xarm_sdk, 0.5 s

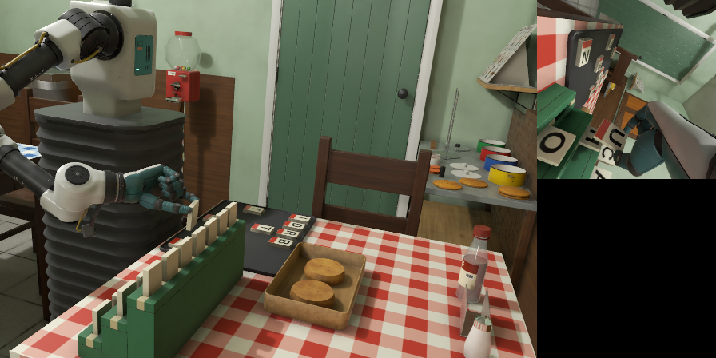R 424 -364 157, 97 14 -21, -12 99 9, 19, tips 15 22 124, 15 67 125, 7 45 62, -10 42 56, -22 41 51. Base. Camera 853 -1178 498, -29 91 -29, 94 33 7
arm.set_servo_cartesian([424.2, -363.8, 156.9, 156.4, 77.1, 164.1])
arm.set_gripper_position(170)
arm.move_thumb(15.4, 21.9, 124.4)
arm.move_index(14.7, 67.2, 125.0)
arm.move_middle(6.9, 45.0, 62.3)
arm.move_ring(-10.5, 42.5, 56.0)
arm.move_little(-21.8, 41.4, 51.2)
base.move(0.0, 0.0, 0.0)

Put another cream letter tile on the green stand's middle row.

arm.set_servo_cartesian([447.8, -404.1, 163.3, 161.1, 83.0, 162.9])
arm.set_gripper_position(37)
arm.move_thumb(16.6, 40.8, 120.3)
arm.move_index(17.2, 50.2, 120.0)
arm.move_middle(6.9, 45.0, 62.2)
arm.move_ring(-10.7, 42.8, 55.6)
arm.move_little(-21.4, 41.4, 51.2)
